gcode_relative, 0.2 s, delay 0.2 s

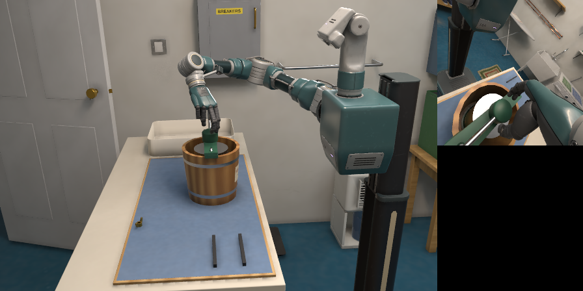R 469 -176 273, 2 -1 -100, -42 91 -2, 63, tips 15 8 124, 24 86 125, 7 86 125, -10 42 58, -22 41 52. Base. Camera 482 1147 729, -3 -93 -37, -100 5 -3

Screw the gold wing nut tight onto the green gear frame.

G91 G1 X17.9 Y14.4 Z-2.2 A0.0 B0.2 C-7.4 S66.3
M100 (thumb) 0.4 1.2 0.6
M100 (little) -0.4 -0.1 1.1
